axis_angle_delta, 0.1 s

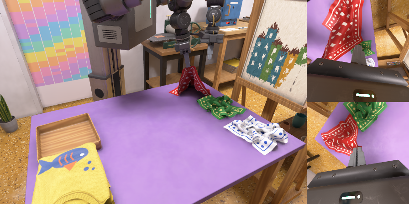R 363 -4 1000, 25 6 -97, 25 -97 0, 2. L 449 145 1000, 6 -26 -97, 97 26 -1, 0. Base. Camera 520 -915 1335, -30 80 -52, 94 35 0

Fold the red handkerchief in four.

right position: 0.1 -1.4 3.1; rotation: 0.05 0.06 1.00 3.5; gripper: 0.6
left position: -0.4 -0.5 3.0; rotation: 0.00 -0.01 1.00 3.0
